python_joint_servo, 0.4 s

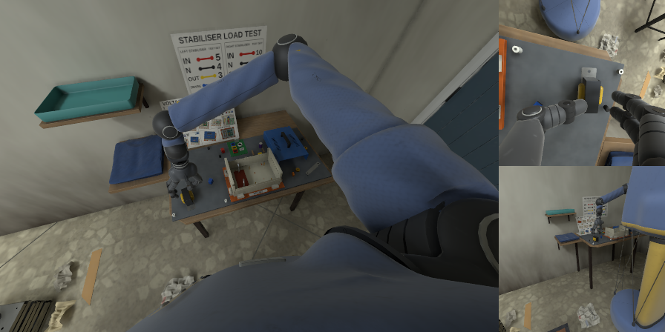R joints 91 11 -109 110 -66 -5 89, 586 133 886, -3 11 -99, -14 98 11, 43, tips 0 -3 164, 15 62 179, -15 63 178. Torso joints 774. Base. Head -17 53. Camera 129 -25 1581, 58 -18 -80, -30 -96 0
arm.servo_j([1.589, 0.195, -1.897, 1.922, -1.149, -0.085, 1.560])
arm.gripper.move(0.043)
arm.move_thumb(0.000, -0.003, 0.164)
arm.move_index(0.015, 0.062, 0.179)
arm.move_middle(-0.015, 0.063, 0.178)
torso.move(0.774)
base.move(0.000, 0.000, 0.000)
head.move(-0.300, 0.918)

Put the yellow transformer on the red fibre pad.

arm.servo_j([1.574, 0.197, -1.905, 1.918, -1.139, -0.107, 1.551])
arm.move_index(0.015, 0.062, 0.178)
arm.move_middle(-0.015, 0.062, 0.179)
